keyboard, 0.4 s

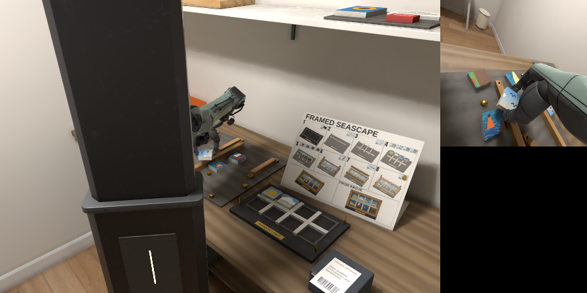R -82 694 1254, 0 100 1, -100 0 6, 33, tips 19 20 149, 19 90 150, 8 54 76, -13 51 68. Base. Camera 782, -1 47 88, 100 3 0

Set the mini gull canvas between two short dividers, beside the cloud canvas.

> d43 s41 e16 x15 ring 0 1 -1
